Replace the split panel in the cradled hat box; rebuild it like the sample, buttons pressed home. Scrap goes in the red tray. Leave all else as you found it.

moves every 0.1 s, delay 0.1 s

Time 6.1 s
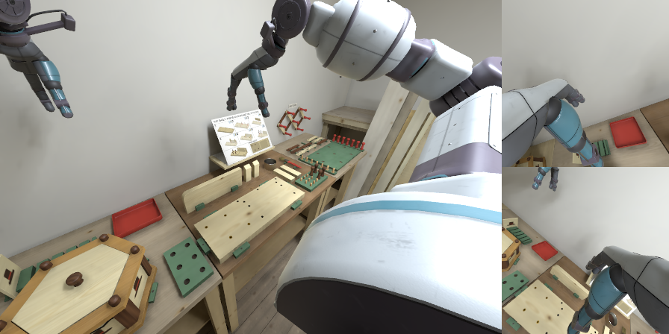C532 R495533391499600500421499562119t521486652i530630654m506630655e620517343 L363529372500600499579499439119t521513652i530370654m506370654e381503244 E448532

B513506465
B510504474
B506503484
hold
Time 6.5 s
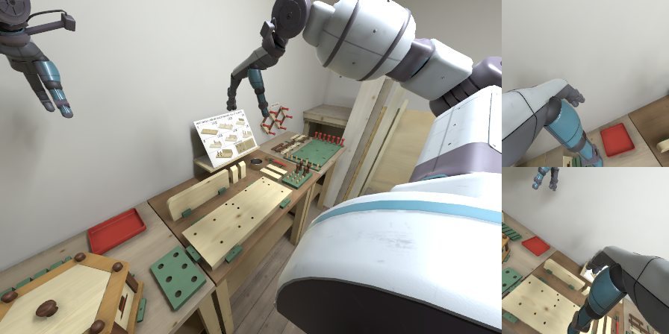C532 R495533391499600500421499562119t521486652i530630654m506630655e620517343 L363529372500600499579499439119t521513652i530370654m506370654e381503244 E447532

hold
hold
hold
hold
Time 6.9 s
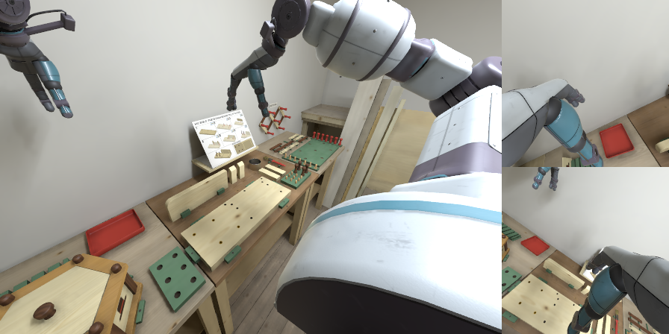C532 R495533391500600500421500562119t521486652i530630654m506630655e620517343 L363529372500600499579500439119t521513652i530370654m506370654e381503244 E448532

hold
E506501
E525504
E556508
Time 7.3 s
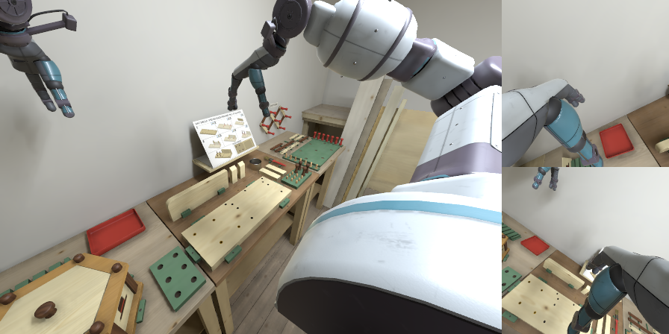C533 R500533391500600500423500564119t521486652i530630654m506630655e623517340 L367529376500600499577499437119t521513652i530370654m506370654e381503247 E449532

E590513
E620517
E639520
E647521
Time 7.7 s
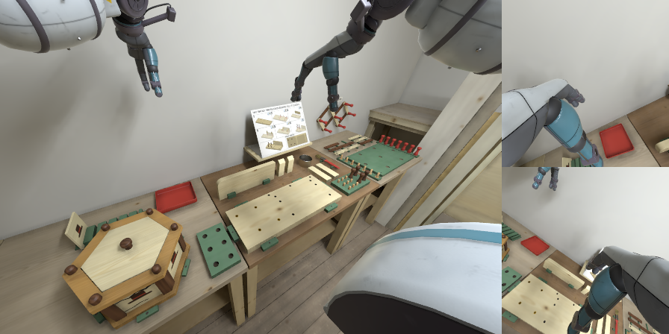C536 R569531374500600500458500591119t521486652i530630654m506630655e659515276 L443528417500600499543499410119t521513652i530370654m506370654e401501295 E474536

E642520
E624518
E595514
E559509
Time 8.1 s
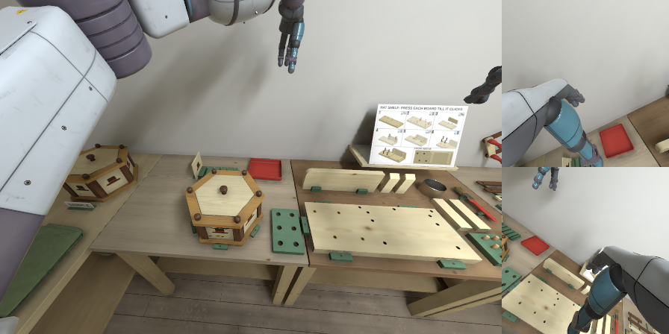C541 R636530315500600500512500599119t521486652i530630654m506630655e660513184 L551526418499600500489499401119t521513652i530370654m506370654e451500335 E506541

hold
hold
hold
hold
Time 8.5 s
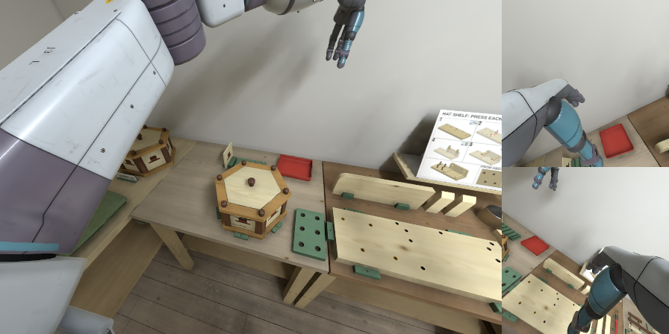C542 R644529300500600500522500598119t521486652i530630654m506630655e655513168 L570525412499600500479499402119t521513652i530370654m506370654e462499340 E512541

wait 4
Li502500500m501500500
Li503500500m502500500
Li503500500m503500500
hold
hold
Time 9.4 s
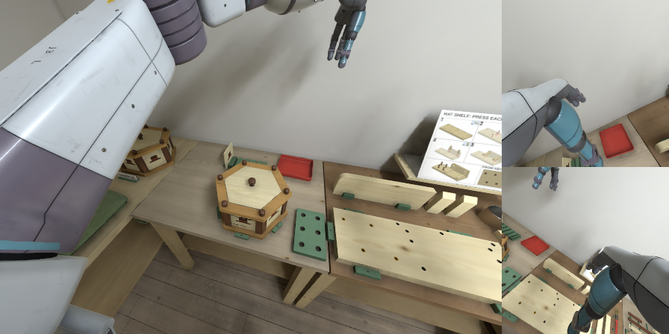C542 R644529300500600500522500598119t521486652i530630654m506630655e655513167 L570525412499600500479499402119t521514652i533371654m509370654e462499340 E512541

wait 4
Ri502500500m501500500
Ri503500500m502500500
Ri503500500m503500500
hold
hold
hold
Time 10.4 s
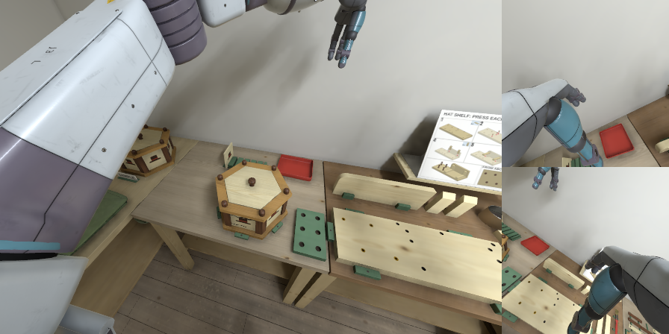C542 R644529300500600500522500598119t521486652i533629654m509630655e655513167 L570525412499600500479499402119t521514652i533371654m509370654e462499340 E512541

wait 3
L502502499499500498500
L505504496498501496500
L508506494496502495500
L510507492494502493500e495505502
L513508490493502490500e493506503
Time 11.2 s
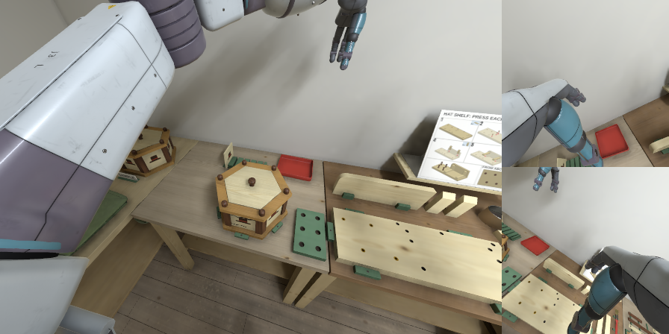C542 R644529300500600500522500598119t521486652i533629654m509630655e655513167 L573527410505600495477497403119t521514652i533371654m509370654e461501341 E512541

L515509488492502488500e491510505
L517509485490503486500e490513506
L518508483488503484500e489515507
L520503481486502482500e487516506
